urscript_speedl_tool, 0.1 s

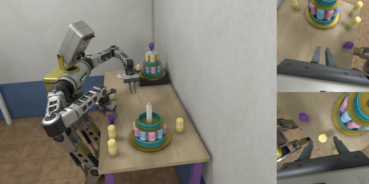R -199 723 1033, 13 95 28, 91 0 -42, 68. L -68 731 1328, 13 81 -57, -98 0 -22, 18. Base. Camera 1707, -2 48 87, 100 5 0

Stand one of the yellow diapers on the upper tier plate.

speedl(in_tool([-0.014, -0.014, 0.118, 0.14, -0.23, -0.56]), a=5) # right
rq_move(98) # right
speedl(in_tool([0.000, 0.000, 0.000, 0.00, 0.00, 0.00]), a=5) # left
rq_move(214) # left
set_base([0.000, 0.000, 0.00])
